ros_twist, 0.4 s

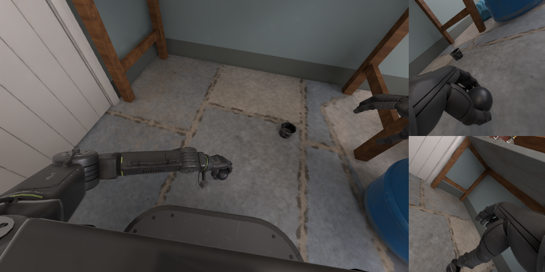R 420 -331 417, 31 26 -91, 70 59 41, 70, tips 13 -2 104, 18 80 105, 3 81 105, -10 81 102, -23 81 89. L 401 -24 69, -8 -21 -97, -60 79 -12, 43, tips 12 -11 105, 18 -66 105, 3 -68 105, -10 -64 102, -23 -63 91. Base. Head 8 55. Camera 124 10 726, 57 8 -82, 14 -99 0

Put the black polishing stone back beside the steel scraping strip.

right_twist: {linear: {x: 0.000, y: 0.000, z: 0.000}, angular: {x: 0.00, y: 0.00, z: 0.00}}
right_gripper: {position: 0.070}
right_thumb: {thumb_x: 0.000, thumb_y: 0.000, thumb_z: 0.000}
right_index: {index_x: 0.000, index_y: 0.000, index_z: 0.000}
right_middle: {middle_x: 0.000, middle_y: 0.000, middle_z: 0.000}
right_ring: {ring_x: 0.000, ring_y: 0.000, ring_z: 0.000}
right_little: {little_x: 0.000, little_y: 0.000, little_z: 0.000}
left_twist: {linear: {x: -0.033, y: -0.152, z: -0.041}, angular: {x: 0.00, y: 0.00, z: 0.00}}
left_gripper: {position: 0.029}
left_thumb: {thumb_x: 0.003, thumb_y: 0.001, thumb_z: -0.002}
left_index: {index_x: 0.000, index_y: 0.000, index_z: 0.000}
left_middle: {middle_x: 0.000, middle_y: 0.000, middle_z: 0.000}
left_ring: {ring_x: 0.000, ring_y: 0.000, ring_z: 0.000}
left_little: {little_x: 0.000, little_y: 0.000, little_z: 0.000}
cmd_vel: {linear: {x: 0.000, y: 0.000}, angular: {z: 0.000}}
head: {pan: 0.00, tilt: 0.00}
